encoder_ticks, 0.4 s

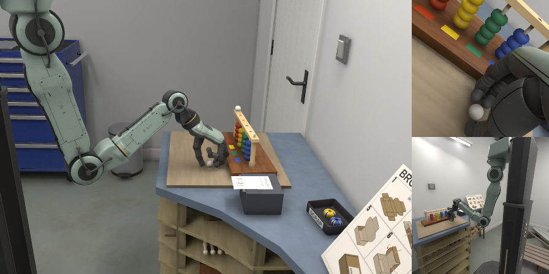R joints -24 6 118 -13 -89 18, 554 177 852, 0 0 -100, 100 3 0, 31, tips 19 31 148, 31 81 149, 8 81 149, -13 48 79. Torso joints 607. Base. Camera 391 -1043 1474, 11 91 -39, 99 -10 4
1778,2117,3394,1899,1030,2251,31,19,31,148,31,81,149,8,81,149,-13,48,79,607,0,0,2048

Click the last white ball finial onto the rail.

1776,2117,3392,1898,1032,2252,19,20,37,148,31,76,149,8,73,149,-13,49,79,607,0,0,2048
